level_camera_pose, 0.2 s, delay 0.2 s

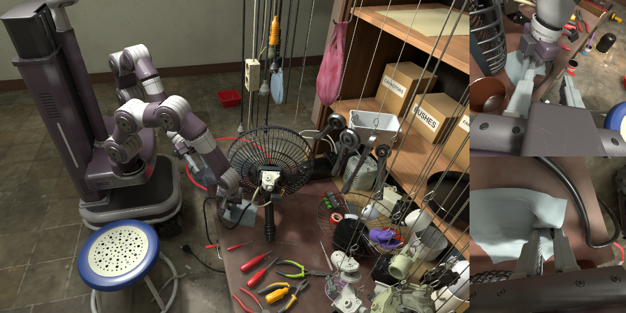R -13 896 777, 3 96 29, -99 -1 15, 20. L -124 749 837, 59 45 -67, -75 0 -66, 40. Camera 915, 0 64 77, 100 0 0
R497724444503596529401499515020 L469687459559545433425500434040

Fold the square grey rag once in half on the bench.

R496720441504596528401500515020 L469687459559545433425499434040
